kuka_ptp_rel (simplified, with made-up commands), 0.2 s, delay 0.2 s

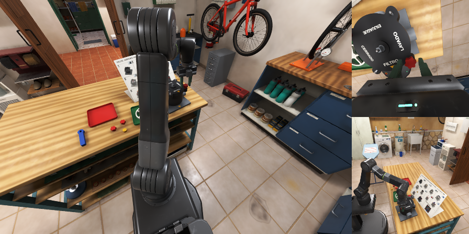R joints 30 35 67 0 78 152, 505 -328 160, 0 0 -100, -3 -100 0, 44. Torso joints 386. Base. Camera -95 -30 586, 62 -24 -74, -36 -93 0

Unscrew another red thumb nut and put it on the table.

PTP_REL {A1 0.06, A2 0.08, A3 -0.25, A4 0.02, A5 0.27, A6 -0.06}
GRIP(3.6)
